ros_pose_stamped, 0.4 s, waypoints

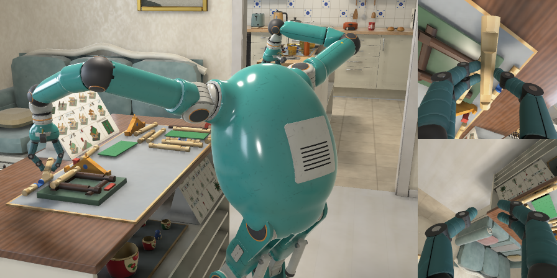R 405 -399 285, 27 -12 -95, 1 99 -12, 32, tips 0 -25 145, 12 24 147, -12 24 147. L 355 621 119, 0 1 -100, 41 91 1, 17, tips 0 17 145, 12 -17 146, -12 -17 146. Base. Camera -1129 1068 669, 77 -57 -30, -60 -80 -1
right_pose: {position: {x: 0.4046, y: -0.3989, z: 0.2848}, orientation: {x: -0.001, y: 0.989, z: -0.060, w: 0.139}}
right_gripper: {position: 0.0321}
right_thumb: {thumb_x: 0.0000, thumb_y: -0.0251, thumb_z: 0.1454}
right_index: {index_x: 0.0115, index_y: 0.0241, index_z: 0.1468}
right_middle: {middle_x: -0.0115, middle_y: 0.0241, middle_z: 0.1468}
left_pose: {position: {x: 0.3549, y: 0.6214, z: 0.1190}, orientation: {x: -0.211, y: -0.977, z: -0.003, w: 0.001}}
left_gripper: {position: 0.0172}
left_thumb: {thumb_x: 0.0000, thumb_y: 0.0173, thumb_z: 0.1452}
left_index: {index_x: 0.0115, index_y: -0.0169, index_z: 0.1465}
left_middle: {middle_x: -0.0115, middle_y: -0.0171, middle_z: 0.1463}
base: {forward: 0.0000, left: 0.0000, turn_left: 0.000}

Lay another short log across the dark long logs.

right_gripper: {position: 0.0320}
right_thumb: {thumb_x: 0.0000, thumb_y: -0.0250, thumb_z: 0.1454}
right_index: {index_x: 0.0115, index_y: 0.0240, index_z: 0.1469}
right_middle: {middle_x: -0.0115, middle_y: 0.0240, middle_z: 0.1469}
left_pose: {position: {x: 0.3028, y: 0.5097, z: 0.0996}, orientation: {x: -0.399, y: -0.917, z: 0.001, w: -0.004}}
left_gripper: {position: 0.0025}
left_thumb: {thumb_x: 0.0000, thumb_y: 0.0066, thumb_z: 0.1409}
left_index: {index_x: 0.0115, index_y: -0.0084, index_z: 0.1432}
left_middle: {middle_x: -0.0115, middle_y: -0.0098, middle_z: 0.1437}
base: {forward: 0.0001, left: -0.0001, turn_left: 0.000}
